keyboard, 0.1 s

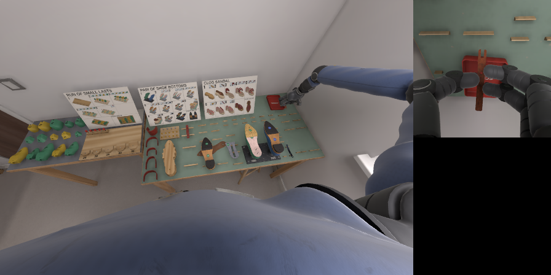R 623 837 776, -2 96 29, -100 0 -7, 5, tips 0 -16 159, 15 11 160, -15 12 159. Base. Camera 943, 0 87 49, 100 1 0

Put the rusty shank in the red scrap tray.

> d2 f4 w10 i1 x5
